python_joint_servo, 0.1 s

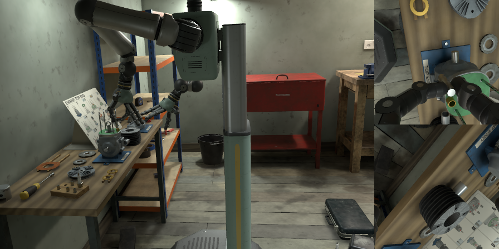R joints 33 55 -125 144 85 -56 -22, 297 -174 124, 58 16 -80, 50 71 50, 126, tips 0 -75 145, 23 103 129, 0 74 147, -23 100 131. L joints 110 13 -122 130 -66 -13 13, 407 87 213, 25 7 -97, 96 -16 23, 4, tips 0 26 147, 23 -104 127, 0 4 137, -23 -104 128. Torso joints 831. Base. Camera -113 1534 596, 14 -95 -27, -99 -13 -5
right.servo_j([0.567, 0.953, -2.174, 2.516, 1.475, -0.972, -0.388])
right.gripper.move(0.126)
right.move_thumb(0.000, -0.075, 0.145)
right.move_index(0.023, 0.103, 0.129)
right.move_middle(0.000, 0.074, 0.147)
right.move_ring(-0.023, 0.100, 0.131)
left.servo_j([1.925, 0.232, -2.133, 2.262, -1.145, -0.225, 0.227])
left.gripper.move(0.004)
left.move_thumb(0.000, 0.026, 0.147)
left.move_index(0.023, -0.104, 0.127)
left.move_middle(0.000, 0.004, 0.137)
left.move_ring(-0.023, -0.104, 0.128)
torso.move(0.831)
base.move(0.000, 0.000, 0.000)

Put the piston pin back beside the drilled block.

right.servo_j([0.564, 0.956, -2.174, 2.519, 1.477, -0.967, -0.391])
right.move_index(0.023, 0.102, 0.129)
right.move_ring(-0.023, 0.104, 0.128)
left.servo_j([1.905, 0.394, -2.220, 2.246, -1.072, -0.300, -0.070])
left.gripper.move(0.000)
left.move_thumb(0.000, 0.017, 0.145)
left.move_index(0.023, -0.104, 0.128)
left.move_middle(0.000, 0.012, 0.131)
left.move_ring(-0.023, -0.103, 0.128)
